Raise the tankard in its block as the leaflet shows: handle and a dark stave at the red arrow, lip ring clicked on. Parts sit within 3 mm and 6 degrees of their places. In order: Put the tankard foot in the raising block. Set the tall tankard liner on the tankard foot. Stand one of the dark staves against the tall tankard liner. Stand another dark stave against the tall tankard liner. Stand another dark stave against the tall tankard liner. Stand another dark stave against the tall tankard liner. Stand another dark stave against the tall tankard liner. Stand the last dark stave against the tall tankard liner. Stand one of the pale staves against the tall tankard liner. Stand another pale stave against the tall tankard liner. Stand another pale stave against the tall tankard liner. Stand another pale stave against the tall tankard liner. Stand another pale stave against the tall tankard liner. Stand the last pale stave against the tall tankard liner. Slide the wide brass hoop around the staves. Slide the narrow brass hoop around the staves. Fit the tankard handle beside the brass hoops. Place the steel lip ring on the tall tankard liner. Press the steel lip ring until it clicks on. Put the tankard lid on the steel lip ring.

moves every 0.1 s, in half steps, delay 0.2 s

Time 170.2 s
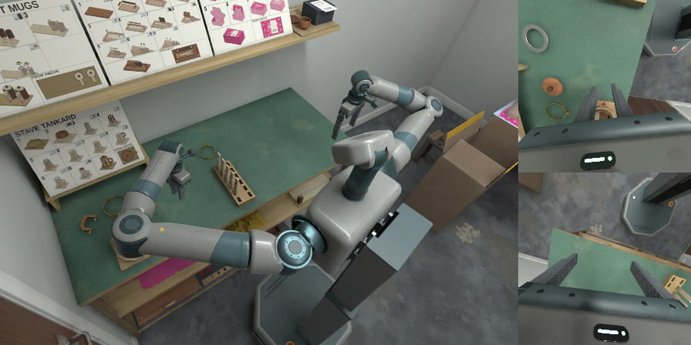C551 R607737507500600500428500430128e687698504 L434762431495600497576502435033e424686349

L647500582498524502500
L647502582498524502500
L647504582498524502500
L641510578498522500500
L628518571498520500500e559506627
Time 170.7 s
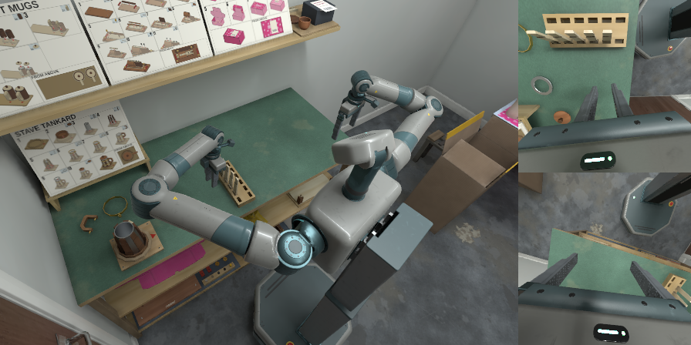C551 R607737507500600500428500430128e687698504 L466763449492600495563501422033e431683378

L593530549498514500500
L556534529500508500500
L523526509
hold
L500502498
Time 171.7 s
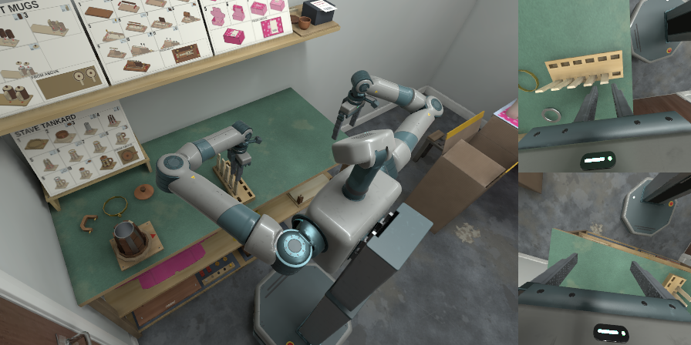C551 R608737507500600500428500430128e687698504 L485769460491599495555501416033e440686396

L498498496
hold
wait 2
L500512496500502500500
L500524496
L500538494
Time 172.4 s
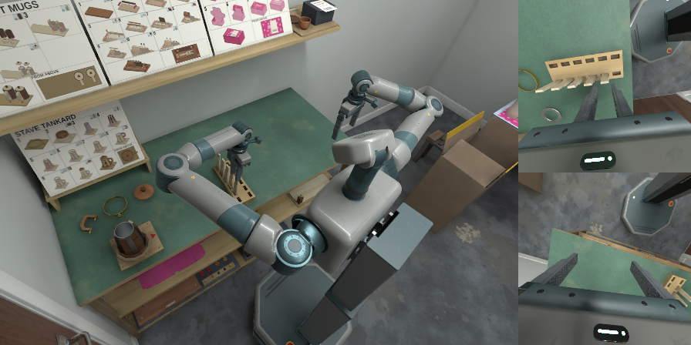C551 R607737507500600500428500430128e687698504 L484769460491600495555501416033e440686396

L498540496
L498540494
L498534494
L500522496
L500510496
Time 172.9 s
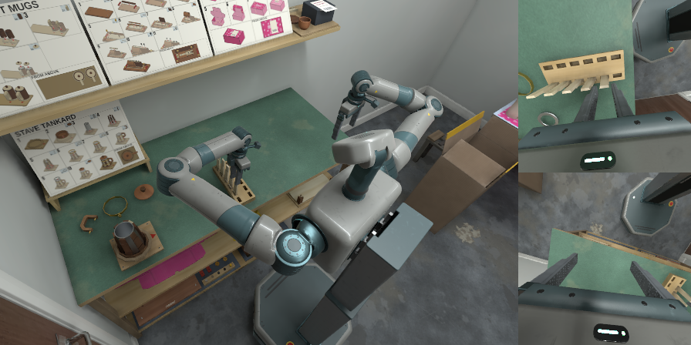C551 R607737507500600500428500430128e687698504 L484778459491599495554500416033e440692397

hold
hold
L500498498500500500467
hold
hold
hold
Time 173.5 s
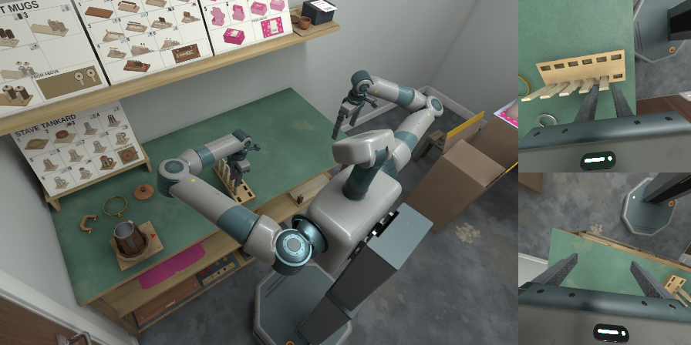C551 R607737507500600500428500430128e687698504 L484779459491599495554500416021e439693397

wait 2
L500484496
L500466496
L500438496
L496418492500504500500e501446490
L473412475498514498500
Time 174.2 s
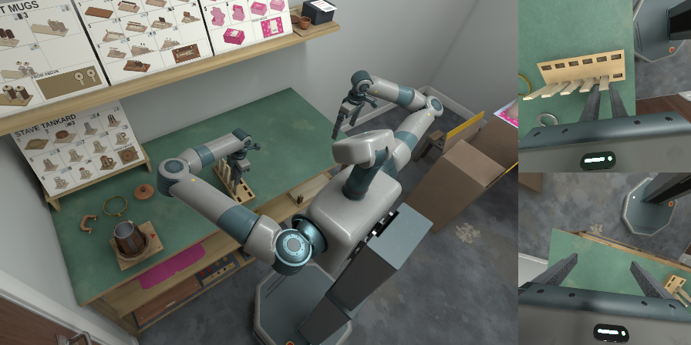C551 R607737507500600500428500430128e687698504 L484776459491599495554500416021e439690396

L443418451498526496500
L410436427498538496500
L389450408498546496500
L380460402498550496500
L378462401498552496500e458496358
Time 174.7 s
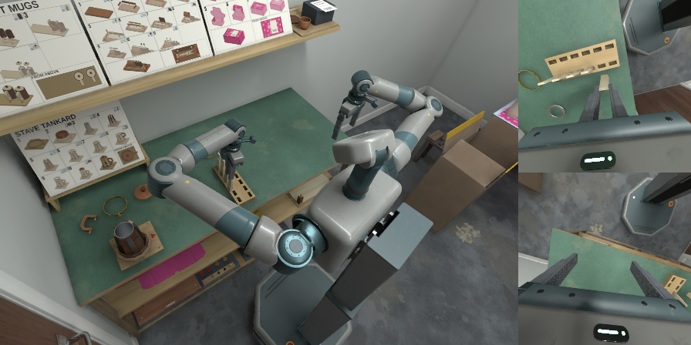C551 R608737507500600500428500430128e687698504 L474760451492600496539499408021e432682379

L378462401498552496500e468496360
L380462400498554496500e476498361
L380462400498554496500
L378460401498554498500
L374462403498552498500
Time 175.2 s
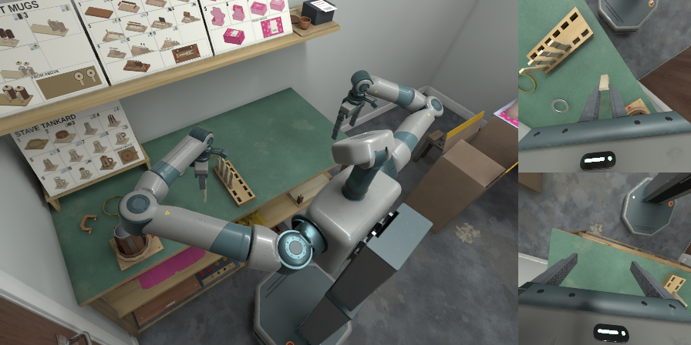C551 R607737507500600500428500430128e687698504 L447752431495600498501498400021e425681348

L373462407500552498500
L369462415500554498500e507504413
L364460425500554498500
L358460438500554500500
L353460450500554500500
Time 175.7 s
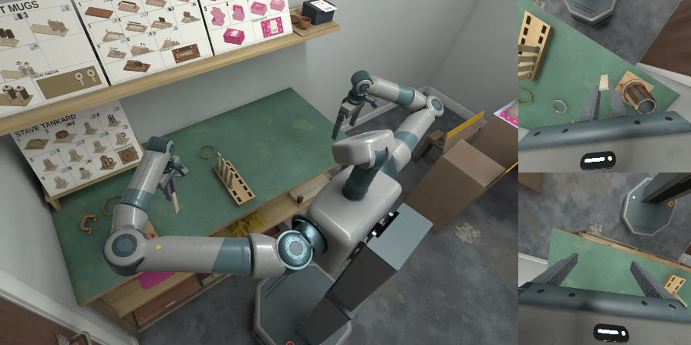C551 R607737507500600500428500430128e687698504 L420744411497600500462498407021e425683325

L350464466500552500500
L346466476500552500500e496490540
L351476486500548502500e493486562
L365486491500544502500
L404506495500532504500
